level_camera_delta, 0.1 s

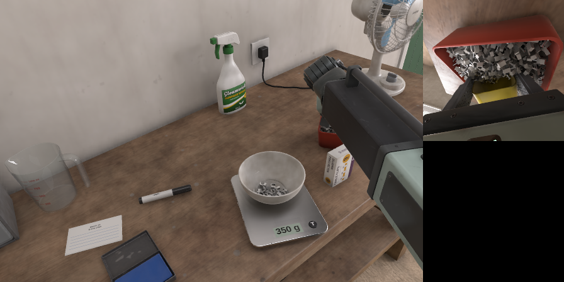R 348 531 735, 52 78 34, -83 37 42, 75. Camera 1462, -7 60 79, 99 11 0

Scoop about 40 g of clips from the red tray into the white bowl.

R500493501479502483481
